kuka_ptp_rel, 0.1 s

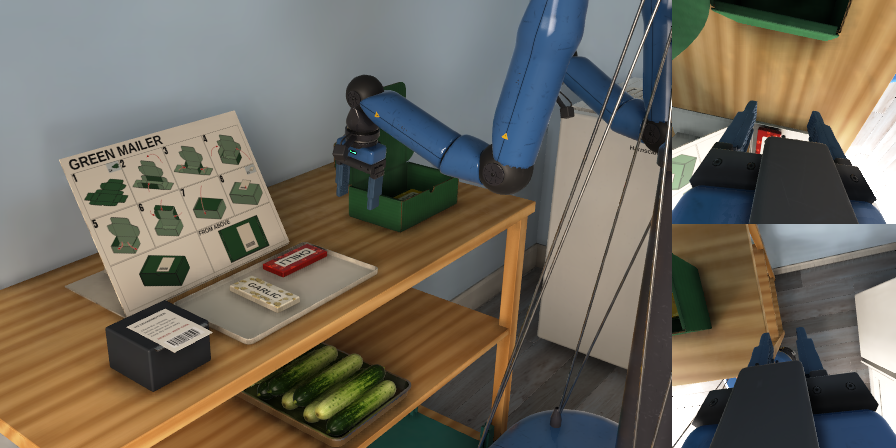R joints 18 -17 131 7 -90 -17, 394 -292 137, 42 -2 -91, 0 -100 2, 34. L joints 3 5 107 3 -106 -92, 479 222 107, 11 -5 -99, -99 0 -11, 72. Torso joints 738. Base. Camera -524 1486 731, 59 -70 -39, -77 -64 0

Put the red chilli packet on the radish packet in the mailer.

R: PTP_REL {A1 0.07, A2 -0.03, A3 0.03, A4 0.04, A5 0.01, A6 -0.06}
L: PTP_REL {A1 3.51, A2 2.28, A3 -4.17, A4 -0.13, A5 0.08, A6 -3.59}
